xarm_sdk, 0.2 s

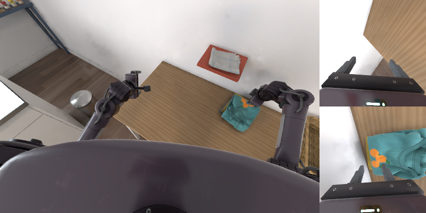R 529 -512 143, 38 -28 -88, -71 52 -47, 52. L 509 161 238, 76 -8 -64, -64 0 -77, 100. Base. Camera 118 5 722, 46 5 -88, 10 -99 0
right.set_servo_cartesian([529.1, -511.7, 143.2, -152.0, 0.1, -126.3])
right.set_gripper_position(400)
left.set_servo_cartesian([508.8, 161.2, 237.6, -129.9, -3.0, -93.4])
left.set_gripper_position(773)
base.move(0.0, 0.0, 0.0)

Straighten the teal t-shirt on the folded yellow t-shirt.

right.set_servo_cartesian([532.3, -513.7, 141.2, -153.8, -0.2, -125.8])
right.set_gripper_position(377)
left.set_servo_cartesian([508.6, 161.2, 237.6, -130.0, -3.0, -93.4])
